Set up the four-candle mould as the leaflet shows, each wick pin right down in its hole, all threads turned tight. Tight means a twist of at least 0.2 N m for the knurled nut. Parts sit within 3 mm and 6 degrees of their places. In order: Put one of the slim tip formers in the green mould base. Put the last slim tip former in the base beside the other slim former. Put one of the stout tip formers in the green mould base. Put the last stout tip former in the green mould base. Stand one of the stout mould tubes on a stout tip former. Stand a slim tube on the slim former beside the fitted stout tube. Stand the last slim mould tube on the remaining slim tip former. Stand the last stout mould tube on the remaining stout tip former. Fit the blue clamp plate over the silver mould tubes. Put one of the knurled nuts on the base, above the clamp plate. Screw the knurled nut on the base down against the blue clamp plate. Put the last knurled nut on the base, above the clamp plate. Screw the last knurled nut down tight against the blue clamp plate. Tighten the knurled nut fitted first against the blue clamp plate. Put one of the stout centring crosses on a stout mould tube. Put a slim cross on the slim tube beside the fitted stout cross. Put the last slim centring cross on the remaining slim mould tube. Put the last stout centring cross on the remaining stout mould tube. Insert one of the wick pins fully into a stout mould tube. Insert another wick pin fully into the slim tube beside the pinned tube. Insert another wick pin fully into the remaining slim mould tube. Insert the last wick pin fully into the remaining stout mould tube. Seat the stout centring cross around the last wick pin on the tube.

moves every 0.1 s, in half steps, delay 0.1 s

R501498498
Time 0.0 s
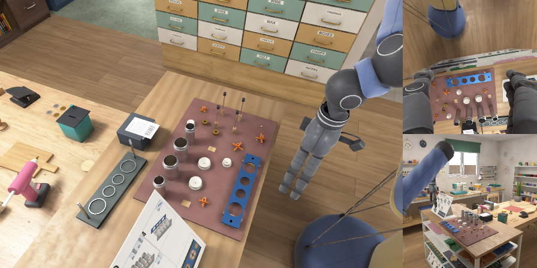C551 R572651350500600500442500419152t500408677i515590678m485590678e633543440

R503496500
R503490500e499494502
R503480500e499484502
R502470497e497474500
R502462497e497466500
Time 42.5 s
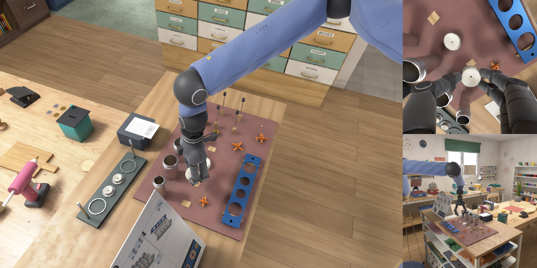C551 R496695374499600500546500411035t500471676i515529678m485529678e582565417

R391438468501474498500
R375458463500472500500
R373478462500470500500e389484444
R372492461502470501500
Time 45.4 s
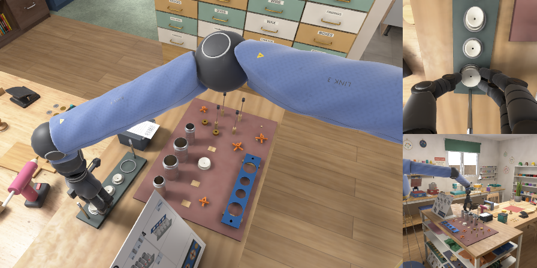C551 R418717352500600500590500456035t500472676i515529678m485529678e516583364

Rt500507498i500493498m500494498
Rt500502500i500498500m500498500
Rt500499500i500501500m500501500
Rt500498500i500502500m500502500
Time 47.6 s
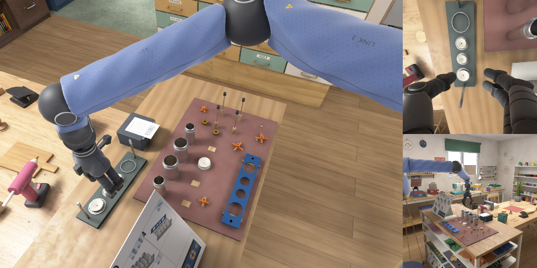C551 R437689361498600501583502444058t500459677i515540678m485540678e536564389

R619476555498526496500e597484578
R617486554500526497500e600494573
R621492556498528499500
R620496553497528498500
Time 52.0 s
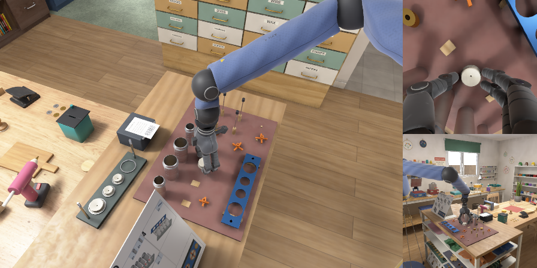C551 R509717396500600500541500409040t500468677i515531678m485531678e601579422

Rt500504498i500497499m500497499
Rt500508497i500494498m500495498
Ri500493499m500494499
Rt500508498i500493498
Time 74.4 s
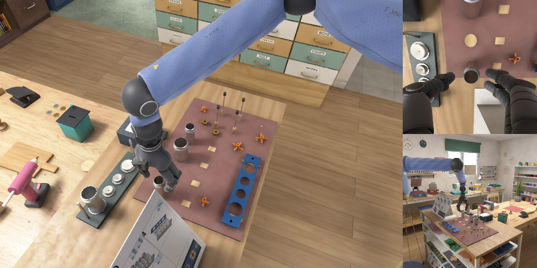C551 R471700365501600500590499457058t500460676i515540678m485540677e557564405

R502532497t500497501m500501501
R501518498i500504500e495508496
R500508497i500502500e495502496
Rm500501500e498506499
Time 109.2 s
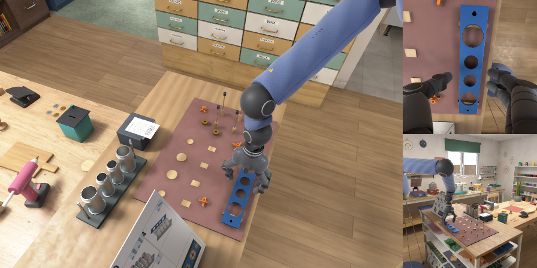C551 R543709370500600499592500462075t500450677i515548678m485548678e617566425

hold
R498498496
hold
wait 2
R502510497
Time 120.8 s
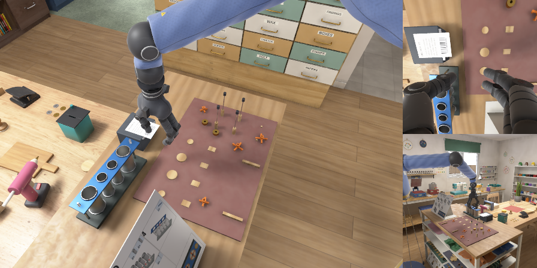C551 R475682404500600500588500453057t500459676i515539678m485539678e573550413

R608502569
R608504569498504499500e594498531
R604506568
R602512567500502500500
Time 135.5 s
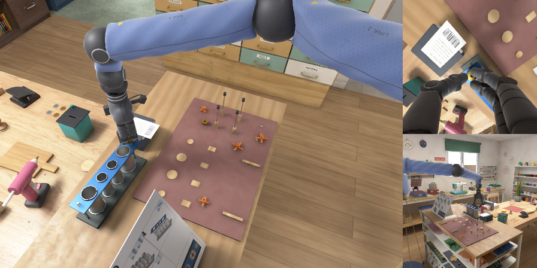C551 R442689403499600500521500402004t500484677i515510676m485511677e547576398

R504512495500604500500i500509504m500507504e501534496
R502512494500602500500i500510504m500508504e504536495
R503512492500602500500i500511505e499536494
R502512491500602500500i500511505m500509504
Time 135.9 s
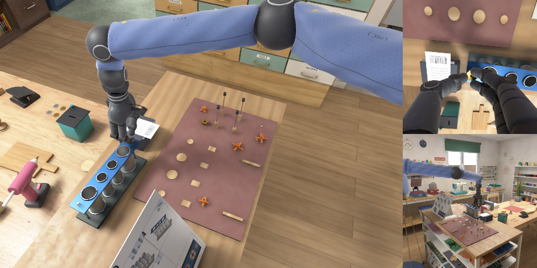C551 R443689403500600500448500414004t500484677i515510677m485511677e548581398

R500512493500602500500i500512505m500510504
R500512493497602500500i500514505
R499512492499600502500m500511505
R499512492500598500500i500515505m500512505e496522492
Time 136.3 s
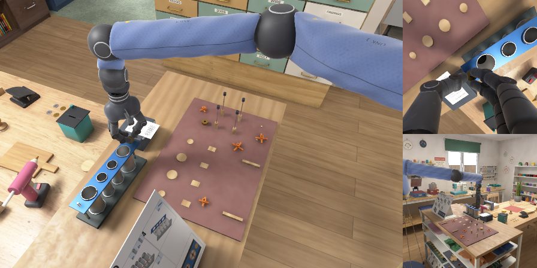C551 R443689403499600500404499471004t500484677i515510677m485511677e550587398

R499512492498598499500i500516506e492512491
R498512493498596499500m500513505e492510491
R499514494500596500500i500515505m500513505e492510494
R498514493500598500500i500516505m500513505e495508494
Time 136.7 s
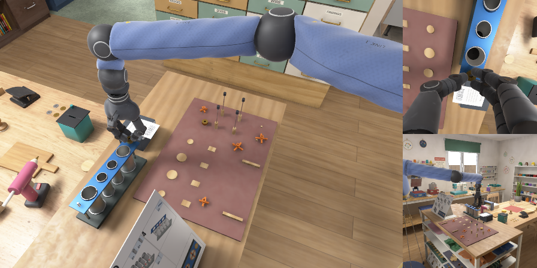C551 R443688402499600500409499541005t500484677i515512677m485512677e549587398

R498514493498598499500m500514505e490510490
R496514495497592500500i500516505e492502494
R498514496497582500500i500500499e490484497
R502514497498562499500i500490497e492478497
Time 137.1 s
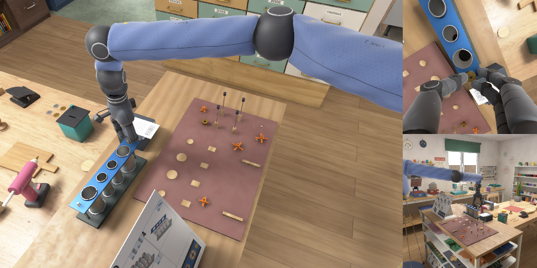C551 R442689402499600500453499588013t500484677i515526682m485514677e548584397

Ri500489497e494492495
R505514496498508499500i500493498m500512505
R505514496i500496499
Ri500498499
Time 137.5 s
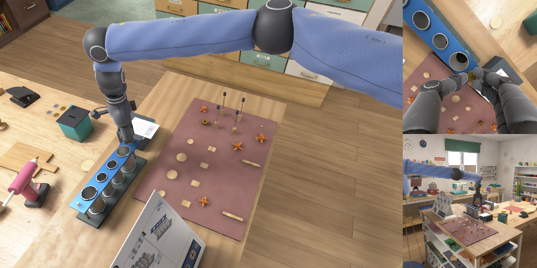C551 R442688401500600501465499594008t500484677i515515679m485515678e547582397

R504514498499500502500
hold
hold
R504500498e494494498
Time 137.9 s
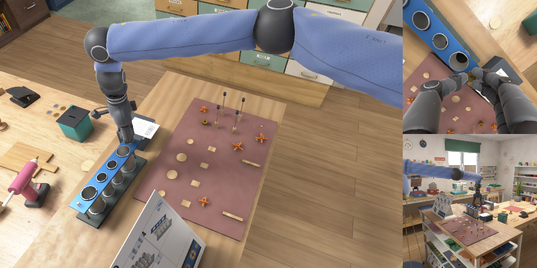C551 R442688401499600501465499594007t500484677i515514678m485515678e548582398

R505490496498494499500m500511506e496484499
R506488499498470499500m500510505e496484499
R506490499500442500500m500496498e494482501
R506490499500418500500m500490496
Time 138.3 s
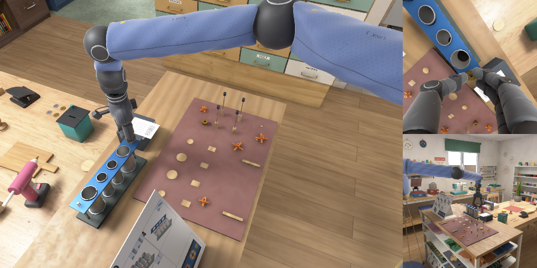C551 R443688402500600500446500584012t500484677i515514678m485524682e548578399

R504492498500406500500m500491496
R501496498500400500500m500495498
R501498498500400500500e488476493
R500496500502400501500
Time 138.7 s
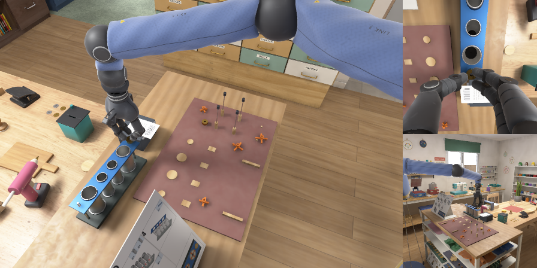C551 R443687402500600500404500528008t500484677i515514678m485515679e548572399

R500496500503398500500
R500498500501400498500e483474490
R498496499500398500500
R500496500500394500500
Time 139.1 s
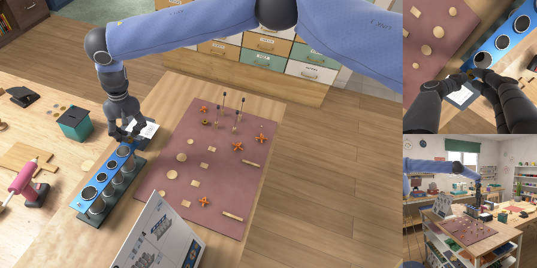C551 R443687403500600500416500446008t500484677i515514678m485515679e546566398

R499492502502396501500e481468486
R500498497503396500500e478468483
R497496498503394500500
R498502496501394498500
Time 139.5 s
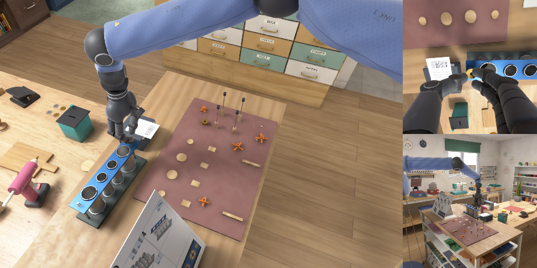C551 R443687403500600500468500405008t500484677i515514678m485515679e544558396

R497496498500394500500e479470482
R497496498502390501500
R498496496502392501500
R499496494502392501500e472468474
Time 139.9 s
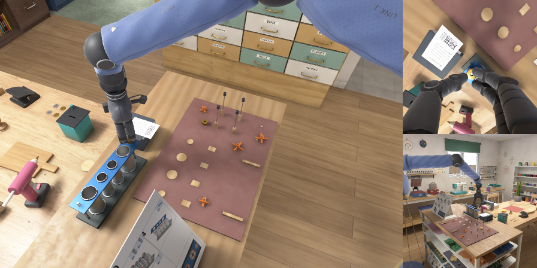C551 R442687403500600500545500411008t500484677i515514678m485515679e540550392

R499496494502388501500
R498494493503386500500
R499498492501386498500
R499496494500386500500
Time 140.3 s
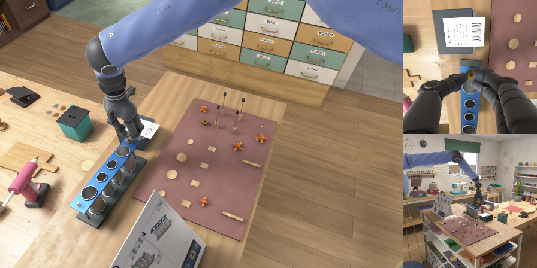C551 R441687402500600500597500474008t500484677i515514678m485515679e535540386

R502496494502388501500e473470467
R502496494502396501500e479476472
R502496494502402501500e488494486
R504496495500404500500e494510498
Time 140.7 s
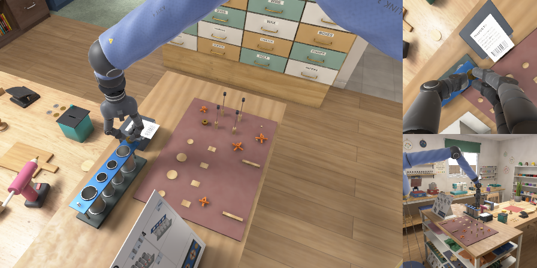C551 R441687402500600500587500550008t500484677i515514678m485515679e532533382

R504498495500404500500e497512500
R504498495500404500500e496512499
R504498495502404501500e496510499
R502496494502406501500e497510500
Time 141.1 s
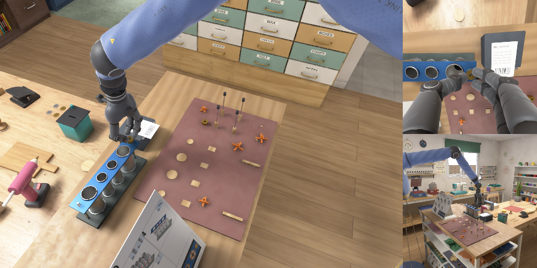C551 R442687402499600500524500597008t500484677i515514678m485515679e533533382

R502500497503416500500e494520501
R502504497501430498500e493524500
R501512498500460500500
R500516497500492500500
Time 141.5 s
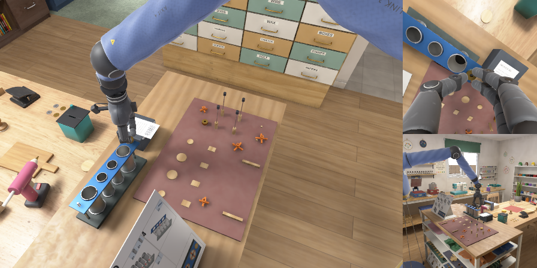C551 R442688402500600500484500599007t500484677i515514678m485514678e533534382

R501512496500530500500
R500510493500564500500
R499510494497592500500
R498510496497610500500
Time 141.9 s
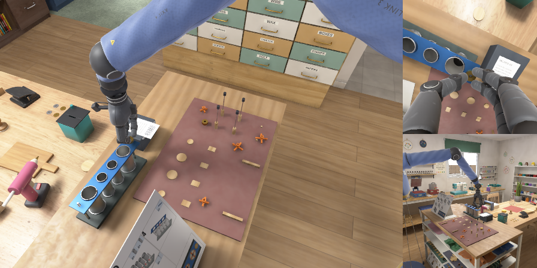C551 R442689402500600501523499597007t500484677i515514678m485514677e534539385

R498510496497618500500
R496510495499618502500m500501502
R498510496499616502500
R498510496499614502500
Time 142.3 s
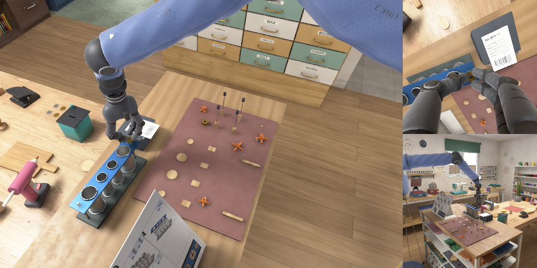C551 R442689402500600500588500547008t500484677i515514678m485515678e538549391

R500512497499612502500
R500512497499614502500
R498512499499612502500m500500502
R500510500499614502500m500500502e509554512
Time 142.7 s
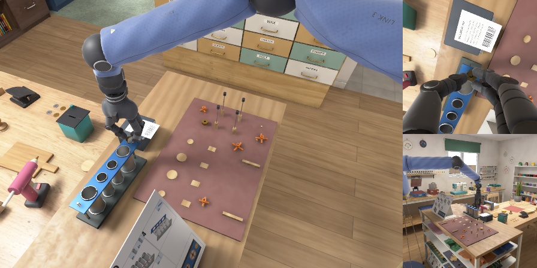C551 R442689403500600500595499468008t500484677i515515678m485515678e542559394

R501512498500612503500e510546510
R503512500502610501500i500498499
R503510500500606500500i500497499
R504510498500608500500m500502502
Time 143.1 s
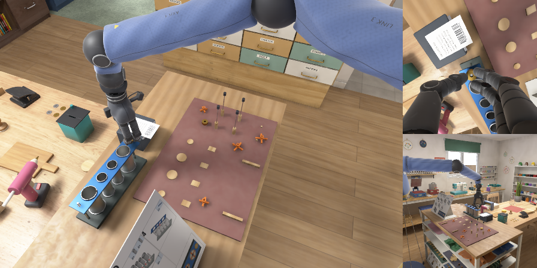C551 R442689403500600499544499410007t500484677i515516678m485512677e544567396

R504510498500608500500i500496499
R504510498500606500500m500504503
R504510498500606500500m500505503e500536500
R504510498501604498500m500506503
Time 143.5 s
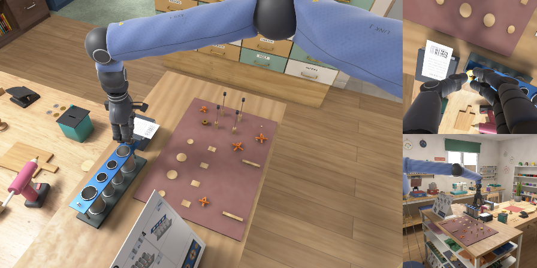C551 R442689403499600499470499405006t500484677i515514678m485511677e547574398

R504510498501604498500i500497499m500507504
R504510498501604498500
R505510496500604500500m500508504
R505510496498604499500m500509504
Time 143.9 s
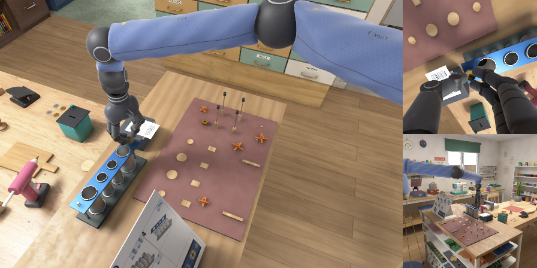C551 R443689403499600500413499450005t500484677i515513678m485511677e549580399

R505510496498602499500m500510504e496530492
R504510495500604497500e490528487
R504510495500604497500m500510504e490528487
R504510495498606499500i500499500m500511504e493530490
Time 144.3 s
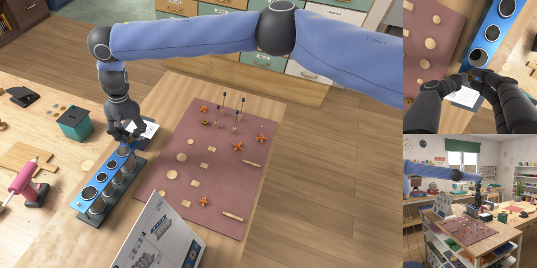C551 R443689402499600501402499522005t500484677i515513678m485512677e549585398

R504510495498602499500i500501500m500511504e493524490
R502510497497600500500e493518492
R502510497497596500500e489502494
R502510497498586499500m500511504e486480495
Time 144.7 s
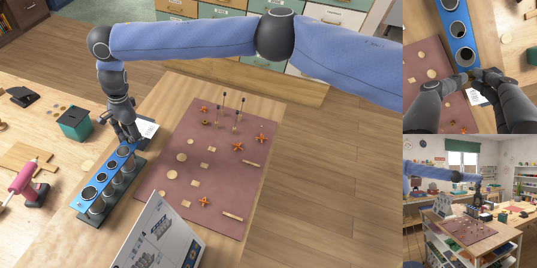C551 R443689402499600500441499581006t500484677i515513678m485513677e549586398

R502510497498562499500e488476496
R502510497498532499500m500511505e494490495
R505510496
hold
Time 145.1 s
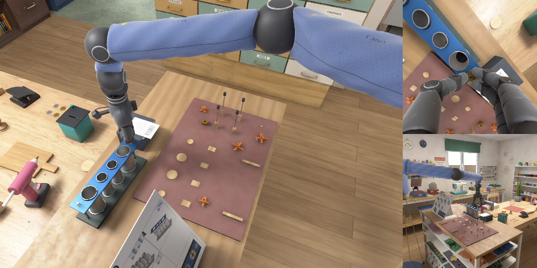C551 R442689402500600501465499594007t500484677i515513678m485514678e548582398

hold
R504500498
R504488498500496500500e497484500
R504488498500472500500e497478500
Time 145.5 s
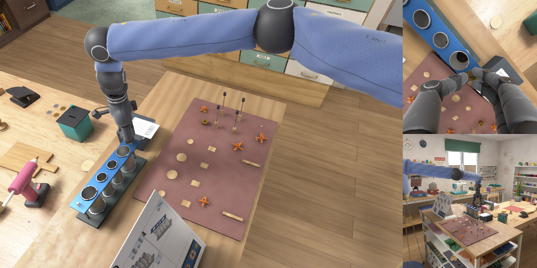C551 R443688402500600501464499593010t500484677i515513678m485521681e549581398

R504488495500442500500m500496499e496478499
R504494495500418500500m500492497e490482497
R502494497500406500500m500492497
R503496500500402500500m500495498
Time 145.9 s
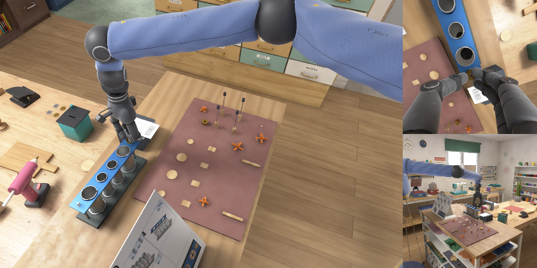C551 R443687402500600500420500561008t500484677i515513678m485516679e549575399

R502496501500400500500
R500496500501398498500m500499499e486472489
R501498498503400500500
R498496499502400501500
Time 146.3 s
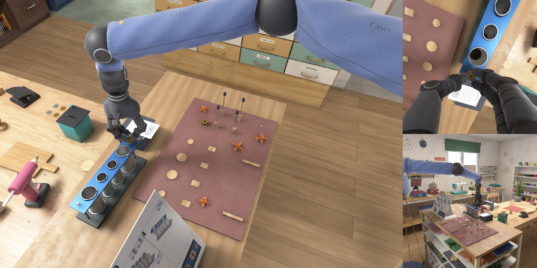C551 R443687402500600500402500482007t500484677i515513678m485514678e547569399

R500496500500396500500e483472490
R500496500501396498500
R498496499503396500500
R498498499502396501500e481472486
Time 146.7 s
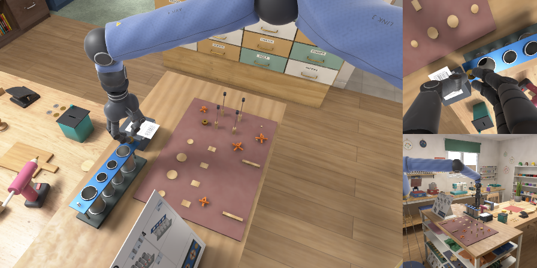C551 R443687403500600500435500424007t500484677i515513678m485514678e545562397

R498496499500396500500
R497496498500394500500
R498500496503394500500e477472478
R496494499502390501500
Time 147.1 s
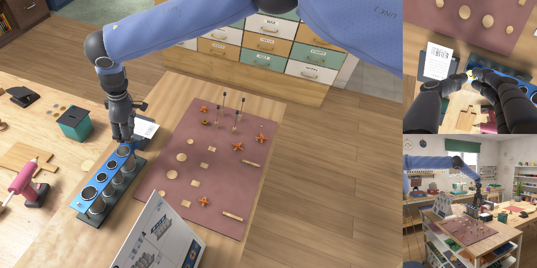C551 R442687403500600500507500400007t500484677i515513678m485514678e542554394

R498494496502390501500
R496492495502390501500e474466475
R499498494503392500500e470466470
R498496493503386500500
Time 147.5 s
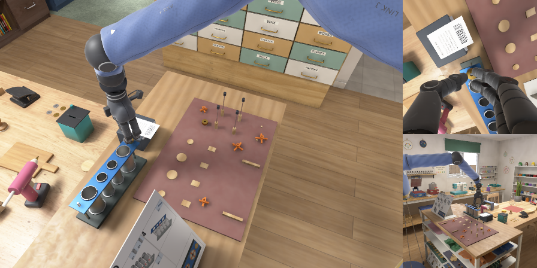C551 R441687403500600500577500436007t500484677i515513678m485514678e538544390

R499498492500384500500
R499496494500386500500
R502496494502388501500
R502496494502394501500
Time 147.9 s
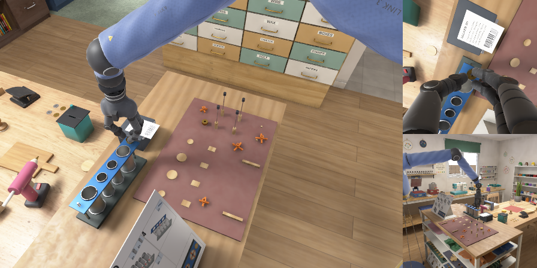C551 R441687402500600500599500515007t500484677i515513678m485514678e533536384

R502496494500400500500e486496485
R502496494500402500500e494508495
R504498495502404501500e497510500
R504498495502404501500e497510500
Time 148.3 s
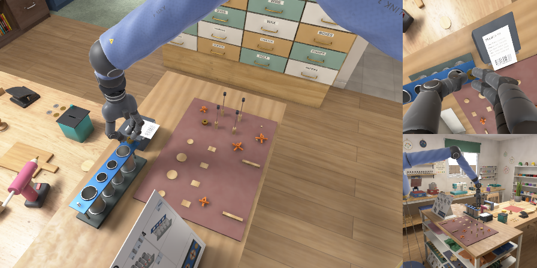C551 R442687402499600500557500582007t500484677i515513678m485514678e532533382

R504498495501404498500e497514500
R504496495501406498500e496514499
R502500497502414501500e496512499
R502506497502430501500e494520501
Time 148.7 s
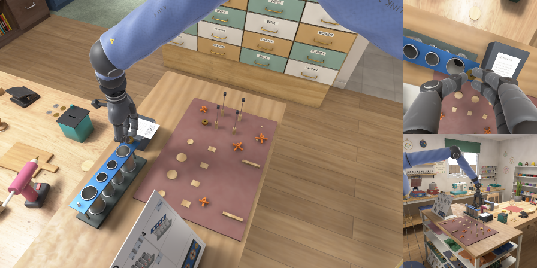C551 R442688401500600500501500600007t500484677i515513678m485514678e533533382

R501510498500460500500
R500514497500494500500
R500512497500532500500
R499508494500564500500i500502501
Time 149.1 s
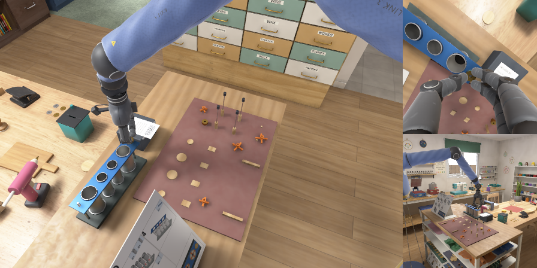C551 R442689402499600500492500600006t500484677i515512677m485513677e533536383

R499508494498592499500
R498510496497610500500m500501502
R498510496497616500500
R500510497499618502500i500503502
